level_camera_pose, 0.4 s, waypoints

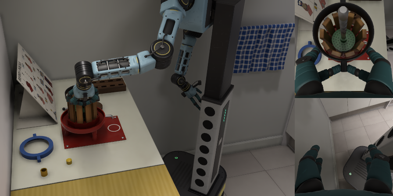R 358 1157 1884, 68 72 16, 10 13 -99, 112, tips 19 -66 131, 19 66 131, -19 66 131, -19 -66 131. L -246 824 1306, -13 87 47, 96 0 27, 105, tips 18 59 131, 19 -62 131, -19 -12 110, -19 12 110. Base. Camera 1857, 2 52 85, 100 -3 0
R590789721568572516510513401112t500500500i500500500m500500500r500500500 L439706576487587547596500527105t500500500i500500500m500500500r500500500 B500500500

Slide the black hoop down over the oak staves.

L439709576487587547596500528090t502477503i497539503m499512492r499487489
